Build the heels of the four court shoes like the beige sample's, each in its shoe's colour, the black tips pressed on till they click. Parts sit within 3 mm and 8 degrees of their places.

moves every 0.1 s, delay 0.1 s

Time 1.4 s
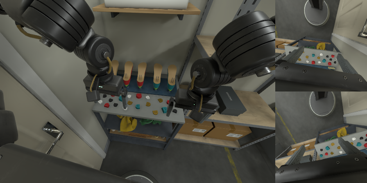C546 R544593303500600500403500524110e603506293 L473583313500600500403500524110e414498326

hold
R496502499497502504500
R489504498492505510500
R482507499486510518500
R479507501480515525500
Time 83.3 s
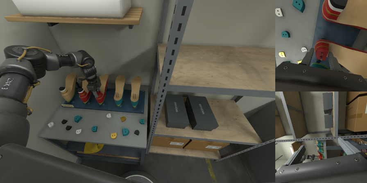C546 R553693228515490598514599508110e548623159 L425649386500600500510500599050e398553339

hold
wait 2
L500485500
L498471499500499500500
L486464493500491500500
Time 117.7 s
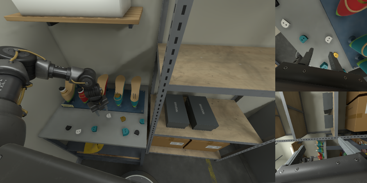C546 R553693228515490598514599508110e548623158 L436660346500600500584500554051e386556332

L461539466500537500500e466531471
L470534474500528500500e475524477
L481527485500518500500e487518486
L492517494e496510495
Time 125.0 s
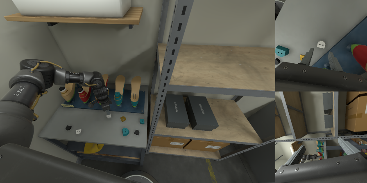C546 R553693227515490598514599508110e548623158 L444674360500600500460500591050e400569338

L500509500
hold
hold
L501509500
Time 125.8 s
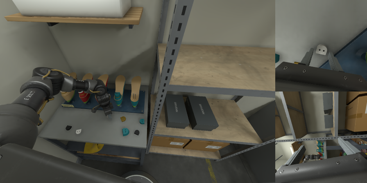C546 R553693228515490598514599508110e548623158 L444686360500600500459500591047e403576338

hold
L500502500500500500495
hold
hold
hold
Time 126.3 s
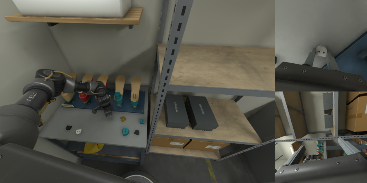C546 R553693228515490598514599508110e548623159 L444687361500600500460500591036e404577338

hold
L500486500
L500468500e490476502
L500447501
L500438499500499500500
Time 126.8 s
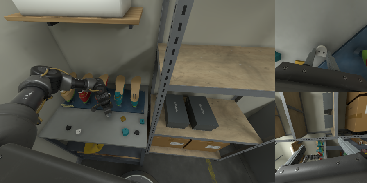C546 R553693227515490598514599508110e548623158 L444676360500600500460500591036e401569338

L502431500500497500500
L504432501499493500500e491460500
L512439506499479501500e504464504
L522448511499465501500e517467508
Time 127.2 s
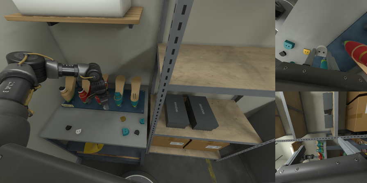C546 R553692228515490598514599508110e548622158 L446649362500600500449500586036e397554338

L530463515499454500500e526475511
L531477519500451500500e534478512
L529487533500452500500e540486513
L524494545500457500500e541496512
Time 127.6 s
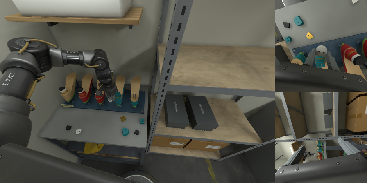C546 R553693228515489598514599508110e548623159 L458639370500600500408500539036e409546343

L516499546500470500500
L509502537501484500500
L503501521
L500501508
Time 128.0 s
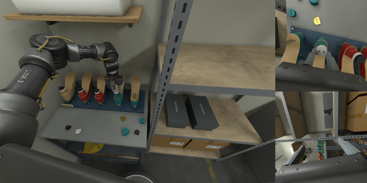C546 R553692227515490598514599508110e548622157 L462638384500600500401500511035e421546345

hold
L500500499500500500500
L500500500
hold
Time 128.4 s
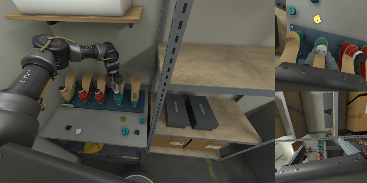C546 R553692228515490598514599508110e548622157 L463638384500600500401500511035e421546346

hold
L500499501
hold
L500500501
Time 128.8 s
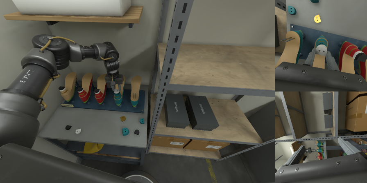C546 R553692228515490598514599508110e548622158 L462638385500600500401500511035e421546346

L500504501
L500508500
L500511500
L500512500
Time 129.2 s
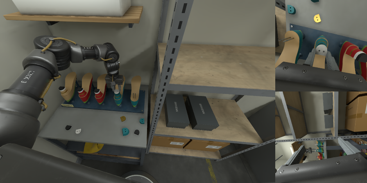C546 R553692228515490598514599508110e548622157 L462640385500600500401500511035e422548346

L501510500
hold
L500502500
hold
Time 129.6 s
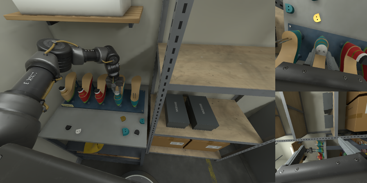C546 R553692228515490598514599508110e548622158 L462643385500600500401500511035e422550346

hold
L500501500500500500514
hold
hold
hold
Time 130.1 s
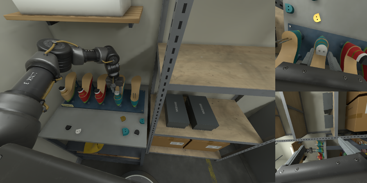C546 R553692228515490598514599508110e548622157 L462643385500600500401500511049e422550346

hold
hold
L500485499
L495473497500502500500
L477476488500509500500
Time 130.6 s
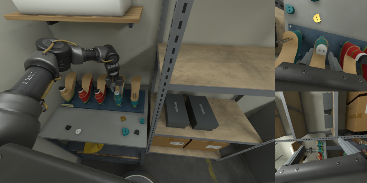C546 R553692227515490598514599508110e548622157 L462638384500600500401500512049e420547345

L457492476500518500500
L445508470500524500500e443495482
L443519468499528500497
L445524469499529500500
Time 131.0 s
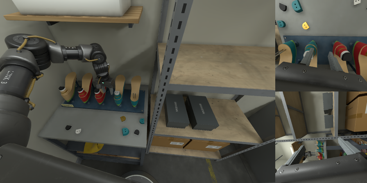C546 R553692228515490598514599508110e549622158 L443639374500600500409500541049e401544340

L447525470499530500500
L448525470500530500500
L447526469500530500500
L447526469500529500500
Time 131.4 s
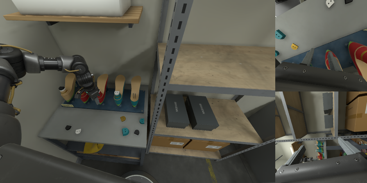C546 R553692228515490598514599508110e548622158 L422649363500600500433500574046e381549329

L446526470500529500500e458519465
L447526471500530500500
L446526470500530500500
L447525470500530500500
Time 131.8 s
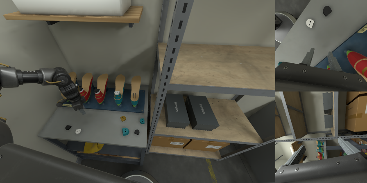C546 R553692228515490598514599508110e548622157 L400659351500600500467500594046e366555315

L447525470500530500500e471513460
L447526469500530501500e474514460
L449526471500529501500e479509465
L462524479500522500500
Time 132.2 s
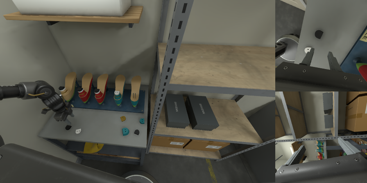C546 R553692228515490598514599508110e548622158 L379670339500600500507500600046e355560300

L476521487500514500500
L489513494
L497505498
hold
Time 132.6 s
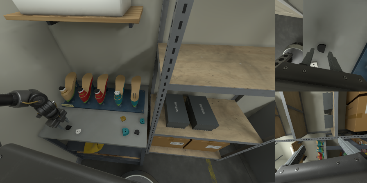C546 R553692228515490598514599508110e548622157 L373676336500600500519500598046e354561298

hold
L501510500500501500500
L502520501
L501524500
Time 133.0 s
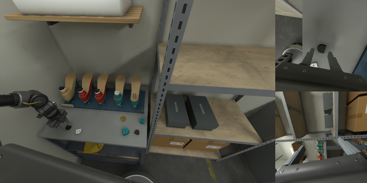C546 R553692228515490598514599508110e548622158 L373679336500600500520500598046e355563300

L501521500500500500482
L500513500
L500505500
hold
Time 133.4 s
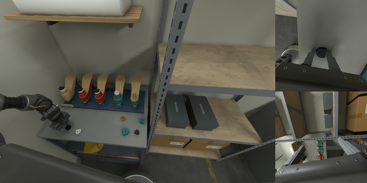C546 R553692228515490598514599508110e548622158 L373685336500600500520500598031e357566302

hold
hold
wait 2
L504485501
L511471503500499500500
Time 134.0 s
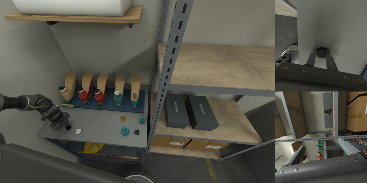C546 R553692228515490598514599508110e548622158 L373685336500600500520500598030e357565302

L528463509
L544464513500498500500
L555465517
L557468518500498500500
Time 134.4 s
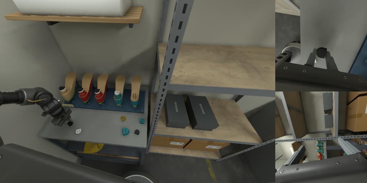C546 R553692228515489598514599508110e548622158 L386671340500600500518500598030e358561304

L558469518
L558468518500498500500
L558468518499498500500
L559469518499498500500
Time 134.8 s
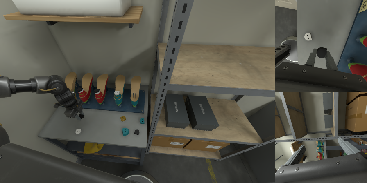C546 R553692228515490598514599508110e548622158 L408658346500600501516499599030e368558317

L558469518500498500500e539486538
L557469518500498500500e540484535
L558468518500498500500e546475535
Re500500499 L557471519500498500500e549475532
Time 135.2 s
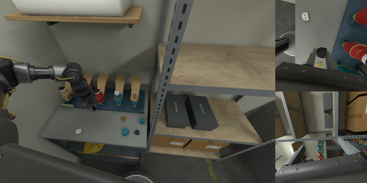C546 R553692228515490598514599508110e548622158 L431646353500600500513500599030e384552331

L555475528e553475529
L551482537499498500500e554478525
L543489548e555487522
L534499553e552496518
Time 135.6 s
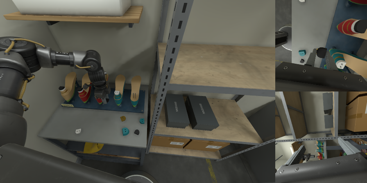C546 R553691228515490598514599508110e548621157 L452636365500600500510500599030e406542342

L524504547
L517504536
L508502519
hold
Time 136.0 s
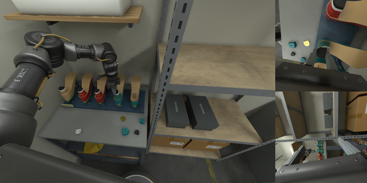C546 R553692227515490598514599508110e548622157 L462637382500600499510501599030e421544345

hold
L499501500501499500500
hold
L500500500
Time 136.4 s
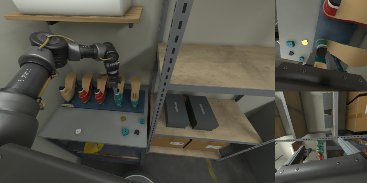C546 R553692228515490598514599508110e548622157 L463638383500600500509500600030e421544345

hold
hold
hold
L499502500500501500500
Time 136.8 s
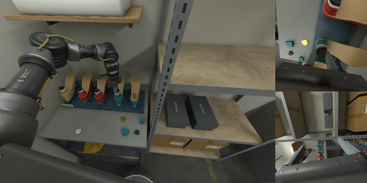C546 R553692228515490598514599508110e548622157 L462637383500600500509500600030e420544345

L499505500500501500490
L499508500
L500508500
L500506500
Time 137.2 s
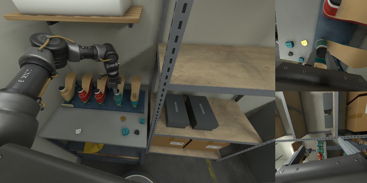C546 R553692228515490598514599508110e548622157 L462640382500600500510500599028e420546345

hold
hold
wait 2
L500503500
L500506500
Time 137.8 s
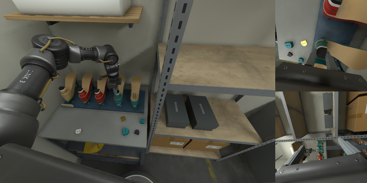C546 R553692228515490598514599508110e548622157 L462640383500600500510500599030e420546346

L500510500
L500513500
L500516500
L500518500
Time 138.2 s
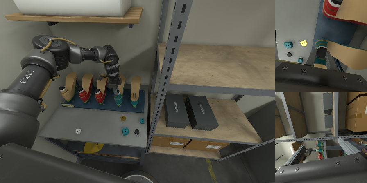C546 R553692228515489598514599509110e548622159 L462641384500600501510499600030e421547347

hold
L500517500
L500513500
L500508500
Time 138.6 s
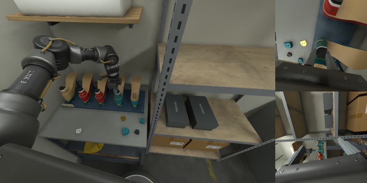C546 R553692228515489598514599509110e548622159 L462641384500600501510499600030e421547347

L500503500
L501499500
L501498500
hold
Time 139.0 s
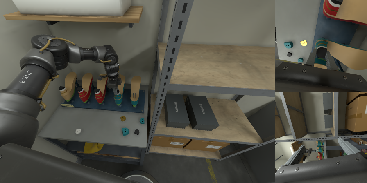C546 R553692228515490598514599508110e548622157 L462641382500600501510499600031e420546345

hold
L501497500499501500512
hold
hold
L500500499
